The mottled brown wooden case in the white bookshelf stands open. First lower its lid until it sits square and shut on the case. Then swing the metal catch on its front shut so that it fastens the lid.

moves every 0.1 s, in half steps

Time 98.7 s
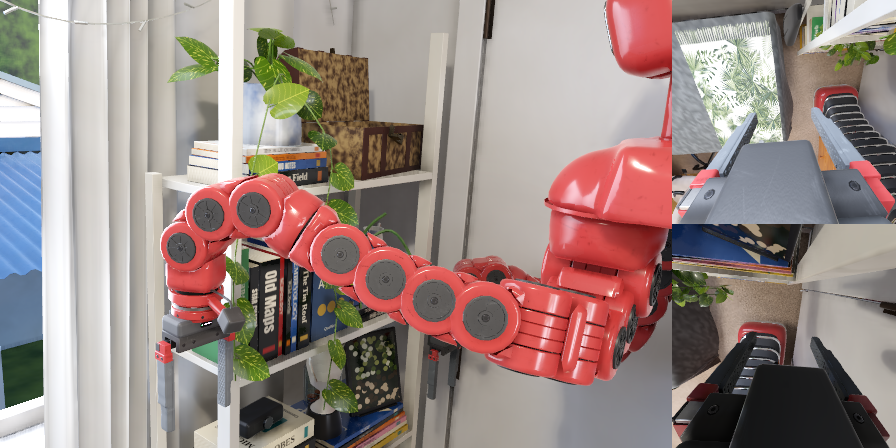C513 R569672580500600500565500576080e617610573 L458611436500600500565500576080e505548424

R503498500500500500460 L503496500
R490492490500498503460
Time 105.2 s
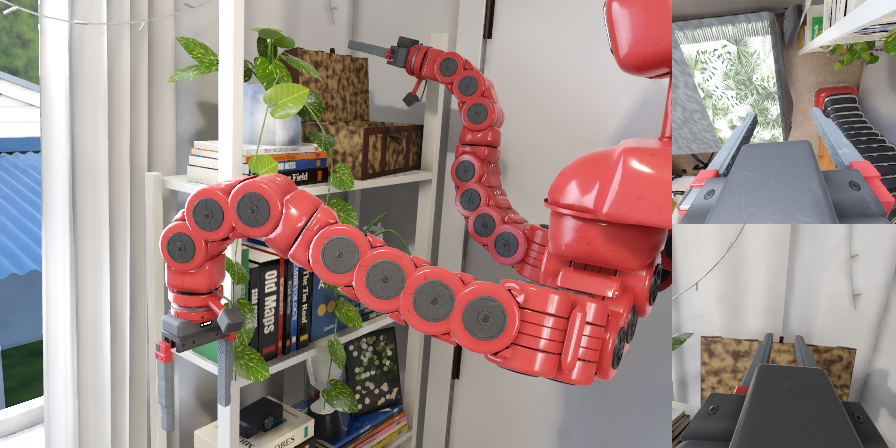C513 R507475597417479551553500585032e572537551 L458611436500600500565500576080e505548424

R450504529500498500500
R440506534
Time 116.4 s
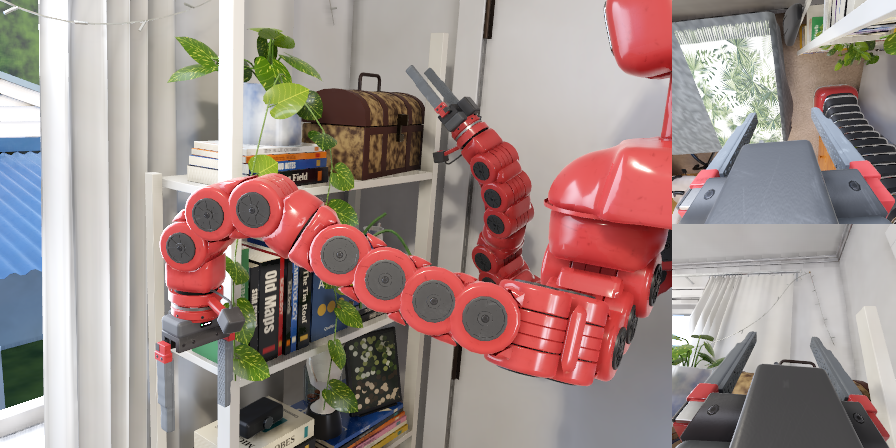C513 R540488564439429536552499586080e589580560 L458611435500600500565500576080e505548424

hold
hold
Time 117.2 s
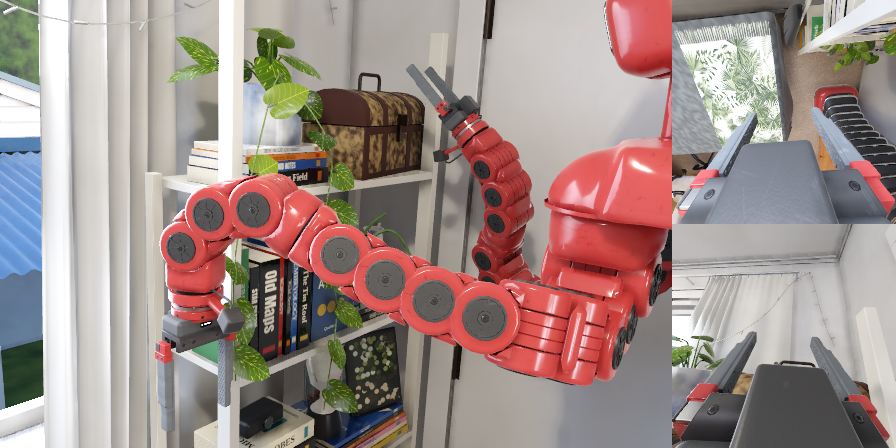C513 R540487564439429536552500586080e589580560 L458611436500600500565500576080e505548424

done
